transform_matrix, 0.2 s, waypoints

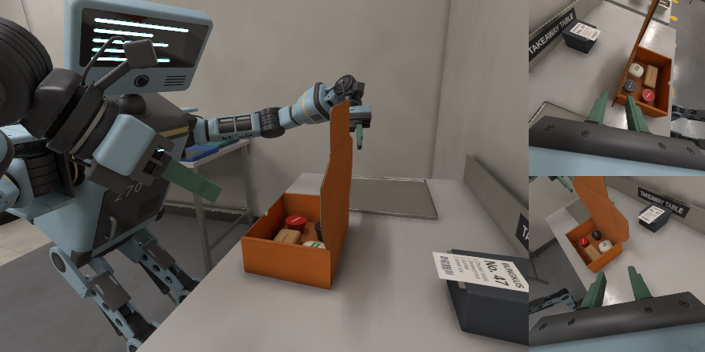R 581 -300 269, 35 66 -67, 88 -47 0, 40. L 692 216 217, 15 -73 -67, -98 -20 0, 31. Base. Camera 794 -556 376, -42 86 -30, 91 41 -8
right matrix: 0.317 0.881 0.352 0.581 0.585 -0.473 0.658 -0.300 0.747 -0.003 -0.665 0.269; gripper: 0.040
left matrix: 0.138 -0.979 0.149 0.692 -0.656 -0.203 -0.727 0.216 0.742 0.002 -0.670 0.217; gripper: 0.031
base: 0.000 0.000 0.000

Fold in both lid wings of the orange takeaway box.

right matrix: 0.255 0.925 0.280 0.622 0.624 -0.379 0.683 -0.266 0.739 0.000 -0.674 0.266
left matrix: 0.138 -0.979 0.149 0.692 -0.655 -0.203 -0.728 0.216 0.743 0.002 -0.670 0.217
